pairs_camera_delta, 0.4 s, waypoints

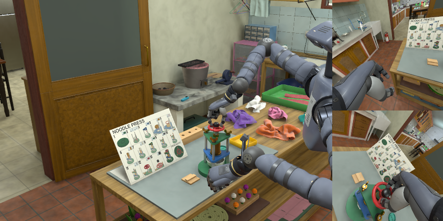R 242 64 1716, 4 92 38, -96 -8 28, 18, tips 15 24 124, 15 70 126, 6 44 74, -10 41 65, -22 39 60. L 192 273 1301, 7 68 73, 100 0 -10, 15, tips 15 -26 124, 15 -68 125, 7 -43 74, -10 -40 66, -22 -39 59. Base. Camera 978, -3 -93 -37

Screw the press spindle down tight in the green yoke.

R: rotation rx=-1.4 ry=-34.2 rz=-14.0 grip=-1 thumb thumb_x=+0 thumb_y=+0 thumb_z=+0 index index_x=+0 index_y=+0 index_z=+0 middle middle_x=+0 middle_y=-1 middle_z=-1 ring ring_x=+0 ring_y=-1 ring_z=+1 little little_x=+0 little_y=+0 little_z=+0 | L: position x=+0 y=+0 z=+0 rotation rx=+0.0 ry=+0.5 rz=+0.1 grip=+1 thumb thumb_x=+0 thumb_y=+0 thumb_z=+0 index index_x=+0 index_y=+0 index_z=+0 middle middle_x=+0 middle_y=+0 middle_z=+0 ring ring_x=+0 ring_y=+0 ring_z=+0 little little_x=+0 little_y=+0 little_z=+0 | base forward=+0 left=+0 turn_left=+0.0
